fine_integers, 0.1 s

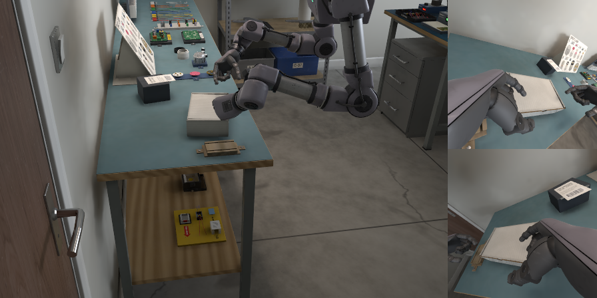R 346 -117 121, -20 84 -50, 96 7 -26, 48, tips 15 5 125, 24 90 127, 5 45 94, -11 40 66, -27 38 59. L 343 112 121, -16 -85 -50, -96 3 26, 32, tips 15 -14 124, 23 -79 126, 5 -44 74, -11 -40 66, -27 -38 59. Base. Camera 348 1519 771, 1 -86 -51, -100 -1 0
34649,-11676,12116,-15837,-14602,-6175,4754,1487,516,12548,2440,9011,12695,500,4528,9433,-1127,3971,6583,-2714,3801,5887,34250,11172,12148,16159,-14318,6408,3223,1492,-1399,12418,2333,-7857,12614,500,-4387,7438,-1131,-4010,6599,-2714,-3805,5902,0,0,0

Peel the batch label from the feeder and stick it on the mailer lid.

34658,-11676,12116,-15838,-14603,-6176,9365,1536,-1062,12392,2604,10331,12499,500,9900,12530,-1138,3964,6586,-2715,3800,5895,34246,11172,12138,16159,-14316,6409,3214,1502,-1387,12417,2328,-7779,12611,500,-4389,7449,-1134,-4014,6650,-2716,-3804,5910,20,-2,0
